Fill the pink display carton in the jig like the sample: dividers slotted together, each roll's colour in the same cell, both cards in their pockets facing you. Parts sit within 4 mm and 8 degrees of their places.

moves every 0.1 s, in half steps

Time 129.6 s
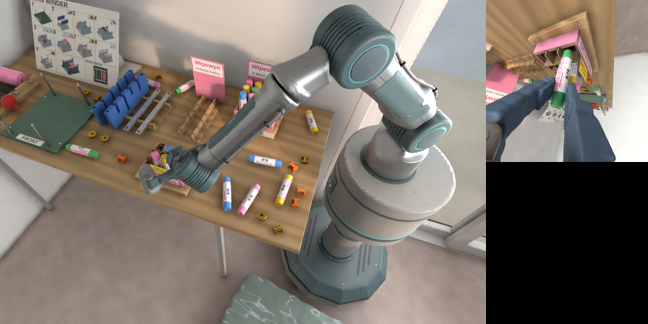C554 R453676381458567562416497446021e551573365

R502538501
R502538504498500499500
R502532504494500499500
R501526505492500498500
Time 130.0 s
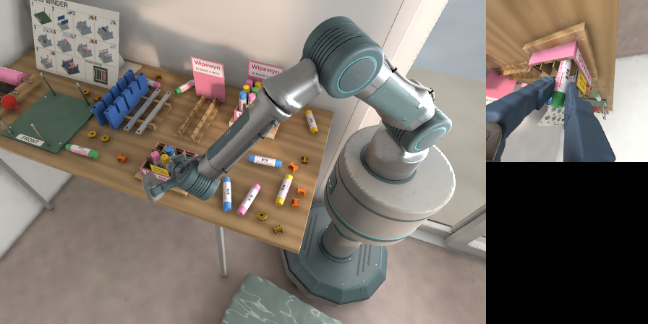C554 R453684381458567561416496446021e548577364

R500516504495500497500
R500508504497500498500
R502502501
hold
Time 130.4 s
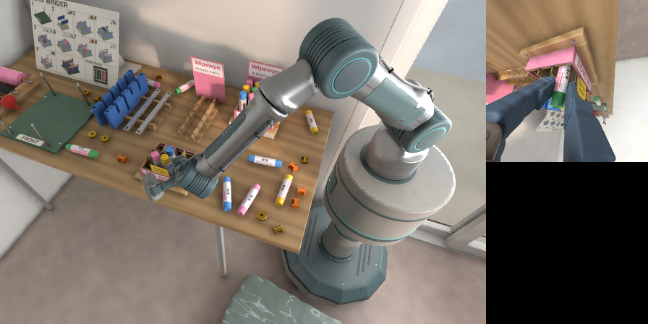C554 R453687381459570559416496447021e546578365

hold
R502498501
R502498501500500500509
hold
hold
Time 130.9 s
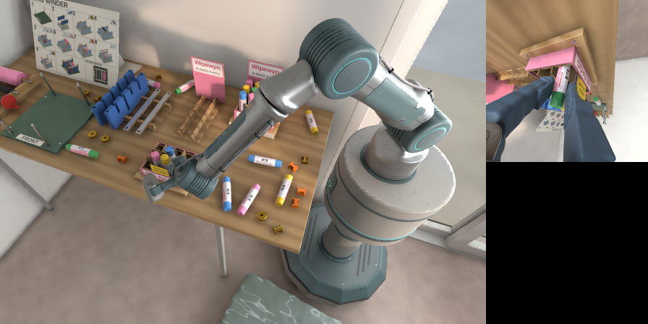C554 R453687381459570559416496446030e546578365

hold
hold
hold
R503494499500500500504
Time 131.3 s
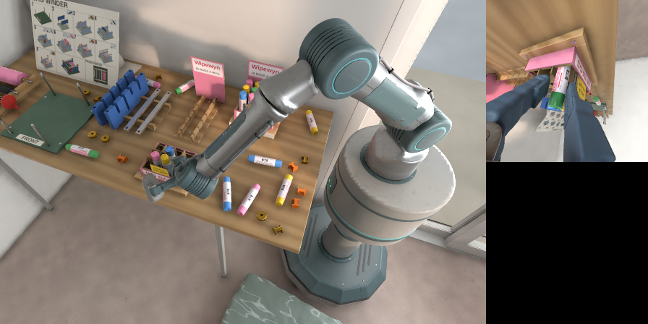C554 R453687381459570559416496446034e546578365

R503490495
R509480484
R518470478500502500500
R532466473500510500500
